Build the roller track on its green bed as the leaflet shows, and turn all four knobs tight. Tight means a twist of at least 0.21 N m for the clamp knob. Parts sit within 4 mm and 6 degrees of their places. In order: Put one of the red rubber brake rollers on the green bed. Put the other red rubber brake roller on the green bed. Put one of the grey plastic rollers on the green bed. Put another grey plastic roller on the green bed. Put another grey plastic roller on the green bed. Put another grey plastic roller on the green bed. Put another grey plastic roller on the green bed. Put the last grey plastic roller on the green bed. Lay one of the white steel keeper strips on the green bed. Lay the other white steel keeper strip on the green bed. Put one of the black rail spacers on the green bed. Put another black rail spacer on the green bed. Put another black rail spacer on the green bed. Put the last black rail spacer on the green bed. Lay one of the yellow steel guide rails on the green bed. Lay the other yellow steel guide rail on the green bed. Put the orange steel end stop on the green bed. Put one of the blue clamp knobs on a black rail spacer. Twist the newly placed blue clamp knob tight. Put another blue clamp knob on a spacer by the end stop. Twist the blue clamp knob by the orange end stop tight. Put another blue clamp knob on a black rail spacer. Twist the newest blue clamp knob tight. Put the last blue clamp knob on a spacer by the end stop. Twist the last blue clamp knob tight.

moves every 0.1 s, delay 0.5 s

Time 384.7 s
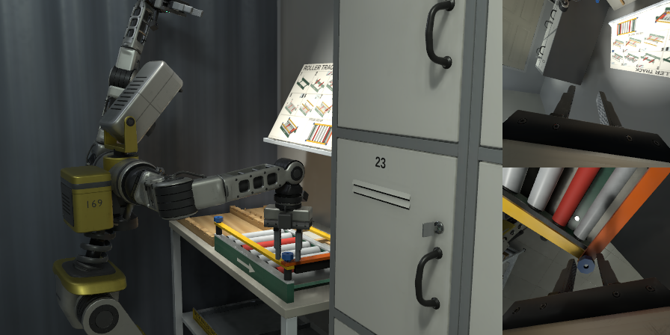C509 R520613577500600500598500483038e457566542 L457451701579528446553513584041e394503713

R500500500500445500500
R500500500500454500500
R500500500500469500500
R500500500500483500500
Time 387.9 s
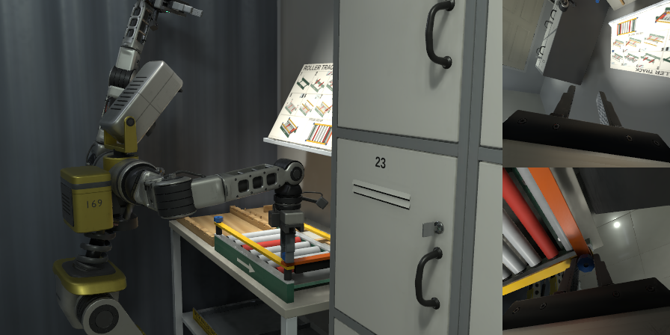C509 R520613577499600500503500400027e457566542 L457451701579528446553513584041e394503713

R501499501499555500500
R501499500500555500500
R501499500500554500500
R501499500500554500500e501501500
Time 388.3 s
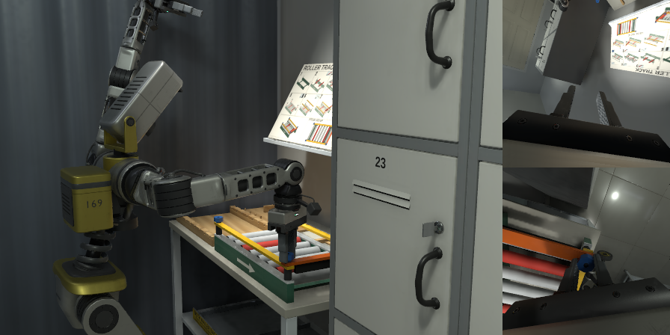C509 R520613577500600501428500430027e457565542 L457451701579528446553513584041e394503713

R501499500500555500500
R501499500500547500500
R500499500500531500500
R500499500500517500500
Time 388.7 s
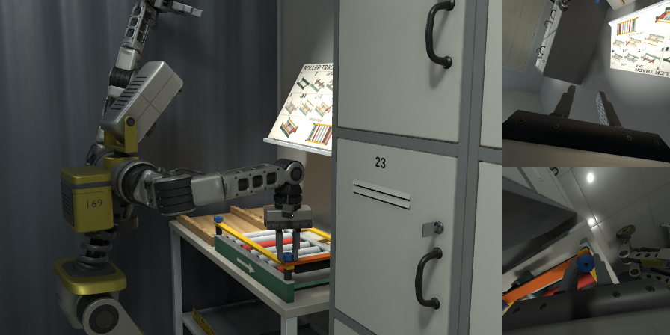C509 R520614577500600500400500495027e457564542 L457451701579528446553513584041e394503713

hold
hold
hold
R500499500500500500511
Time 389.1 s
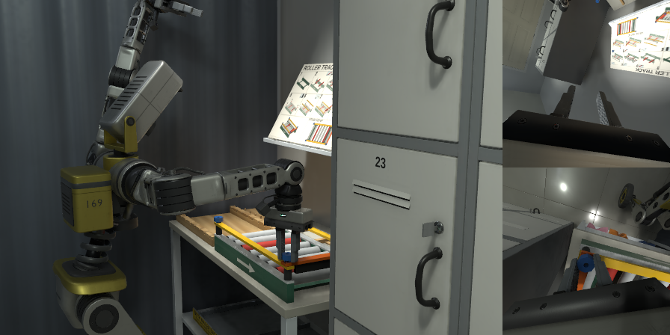C509 R520614577500600500425500566027e457564542 L457451701579528446553513584041e394503712

hold
hold
hold
R500500500500488500500
R500500500500466500500
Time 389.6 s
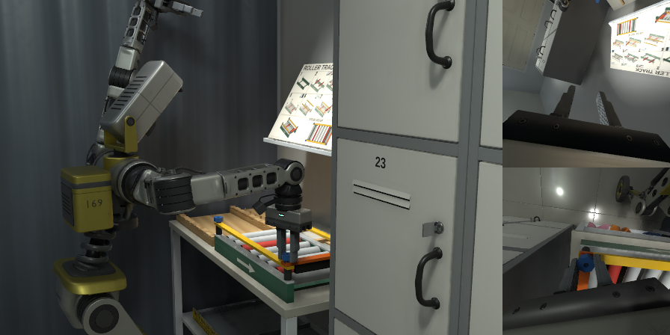C509 R520614577500600500429500570027e457564542 L457451701579528446553513584041e394503712

R500500500500450500500e501504500
R500500500500445500500
R500500501500445500500
R500500501500445500500
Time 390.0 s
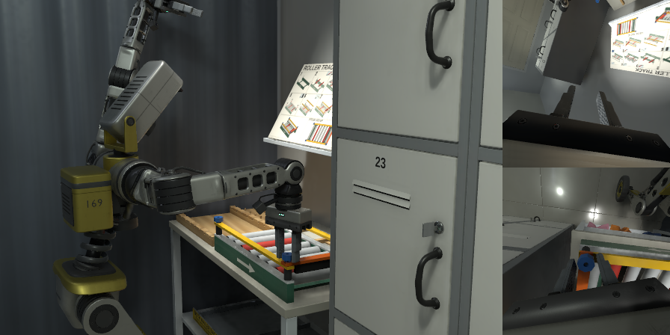C509 R520613577500600500429500570038e457564542 L457451701579528446553513584041e394503712

R500500500500445500500
R500500500500445499500e499503499
R500500500500445499500
R500500500500445500500
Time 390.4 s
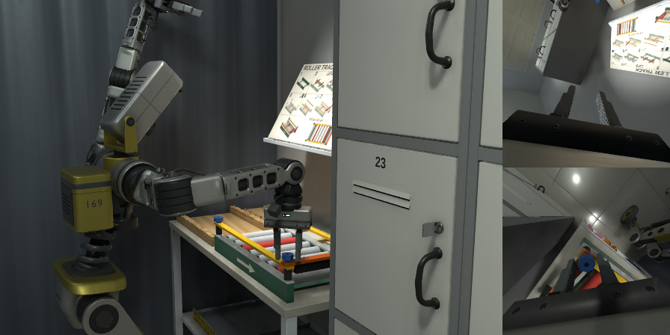C509 R520613577500600500400500502038e457565542 L457451701579528446553513584041e394503713

R500500500500445500500
R500500500500445500500
R500500500500445500500
R500500500500445500500e501504500
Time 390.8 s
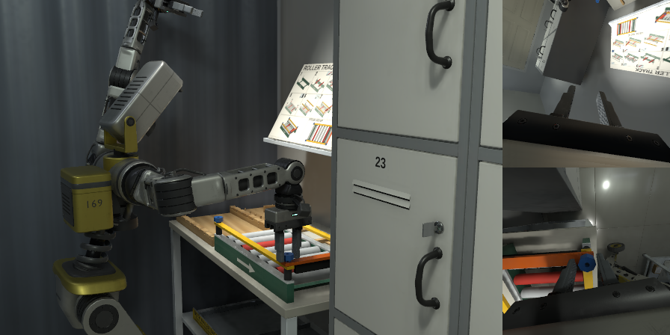C509 R520613577500600500431500428038e457566542 L457451701579528446553513584041e394503712

R500500500500445500500
R500500500500445500500
R500500500500445500500
R500500500500445500500
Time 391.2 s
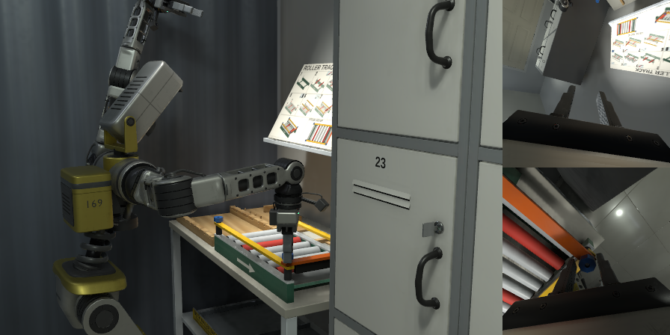C509 R520613577500600500507500400038e457565542 L457451701579528446553513584041e394503712

R500500500500445499500
R500500500500445500500e499503499
R500500499500445500500
R501500500500445500500
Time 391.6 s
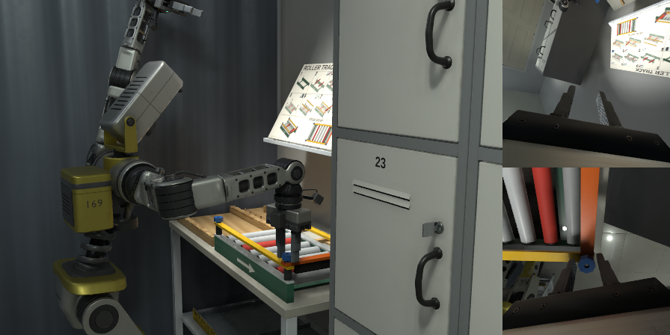C509 R520613577499600500579500438038e458566542 L457451701579528446553513584041e394503713

R500500500500454500500
R500500500500469500500
R500500500500483500500
hold
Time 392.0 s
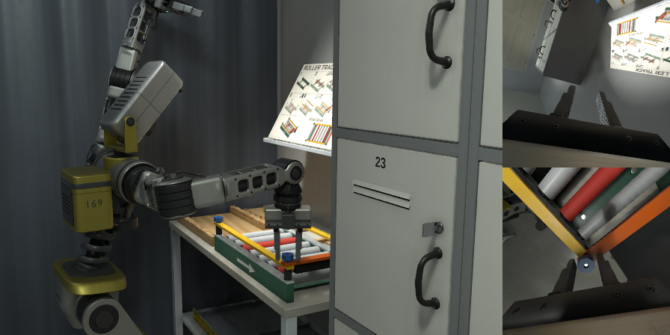C509 R520613577500600500599500517038e457567542 L457451701579528446553513584041e394503713

hold
R500500500500500500500
R500500500500500500481
hold
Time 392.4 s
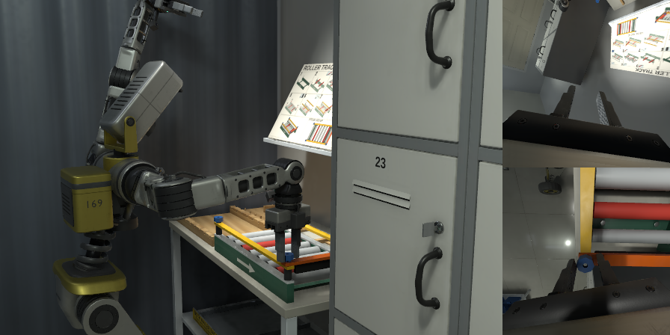C509 R520613577500600500574500567038e457567542 L457451701579528446553513584041e394503713

hold
R501500501
R501500501500512500500
R501500501500534500500e501503500
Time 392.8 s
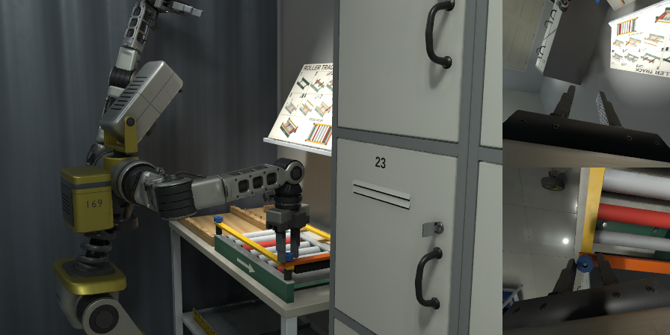C509 R520613577500600500570500571038e457567542 L457451701579528446553513584041e394503713

R501500501501550500500
R501500501500555500500
R501500501500556500500
R501500501500556500500
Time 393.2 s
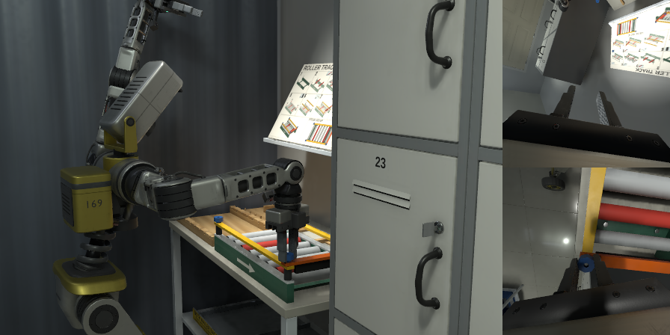C509 R520613577500600500575500566027e457566542 L457451701579528446553513584041e394503713

R501500501500556500500e501501500
R501500501500556500500
R501500501500556499500
R501500501500556499500
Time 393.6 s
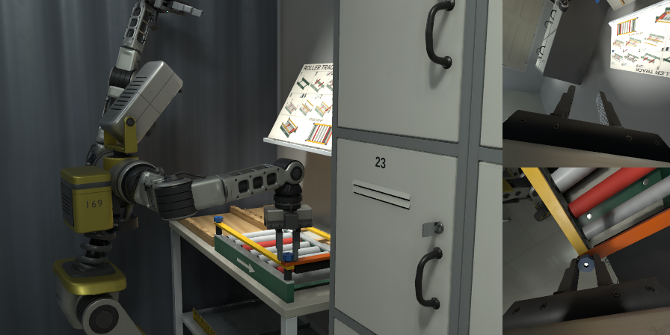C509 R520613577500600500600500494027e457566542 L457451701579528446553513584041e394503714

R501500501500555500500
R501500501500555500500e501501500
R501500501500556500500
R501499501500556500500
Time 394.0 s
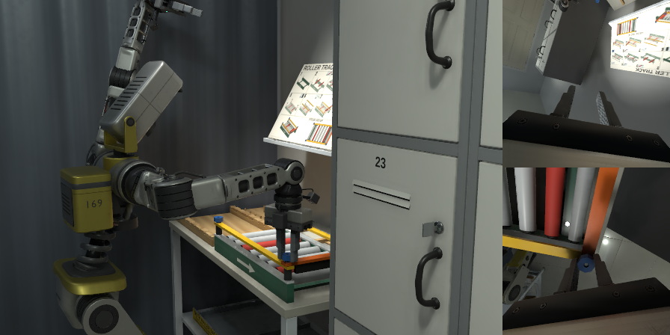C509 R520613577500600500562500422027e457566542 L457451701579528446553513584041e394503713

R501499501500555500500
R501499501500555500500e501501500
R501499501500556500500
R501499501500556500500
